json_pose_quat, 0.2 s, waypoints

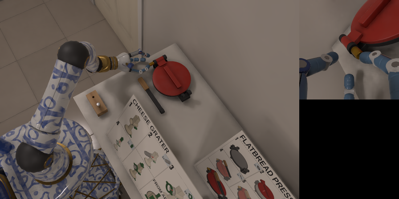R 628 206 50, 91 -27 -33, -38 -20 -90, 40, tips 0 -28 147, 24 14 146, -25 14 147. Base. Camera 251 -328 1162, 23 30 -92, 83 -56 3
{"arm": {"position": [0.628, 0.206, 0.050], "rotation": [0.273, -0.580, 0.571, -0.512], "gripper": 0.040, "thumb": [0.000, -0.028, 0.147], "index": [0.024, 0.014, 0.146], "middle": [-0.025, 0.014, 0.147]}, "base": [0.000, 0.000, 0.000]}

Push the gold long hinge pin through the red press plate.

{"arm": {"position": [0.635, 0.206, 0.050], "rotation": [0.273, -0.581, 0.571, -0.512], "thumb": [0.000, -0.029, 0.147], "middle": [-0.026, 0.015, 0.147]}}
